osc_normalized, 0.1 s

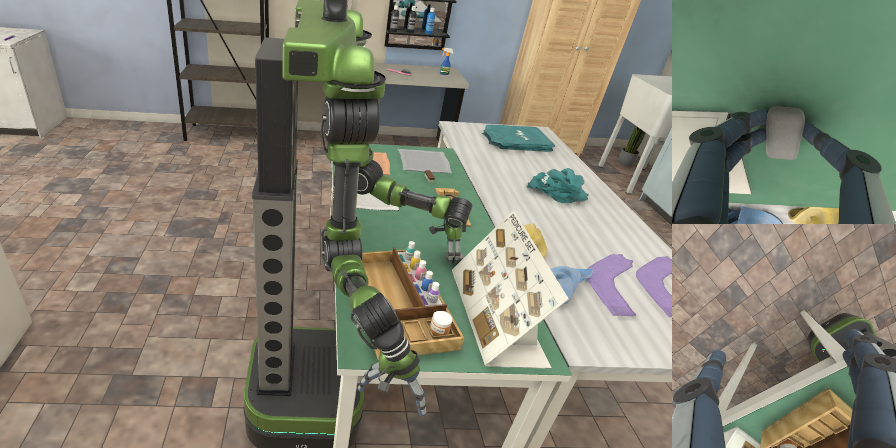R 208 -621 936, 0 0 -100, -88 47 0, 126, tips 0 -75 146, 12 74 147, -12 74 147. L 510 58 844, 14 -3 -99, 7 100 -2, 35, tips 0 27 145, 12 -25 146, -12 -25 147. Base. Camera 10 -1308 1866, 4 83 -56, 100 -1 7

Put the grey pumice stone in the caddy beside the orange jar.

[0.000, 0.000, 0.000, 0.000, 0.000, 0.000, -1.00, 0.000, 0.000, 0.000, 0.000, 0.000, 0.000, 0.000, 0.000, 0.000, -0.012, 0.007, 0.056, 0.000, 0.000, 0.000, 0.68, 0.000, 0.000, 0.000, 0.000, 0.000, 0.000, 0.000, 0.000, 0.000, 0.000, 0.000, 0.000]
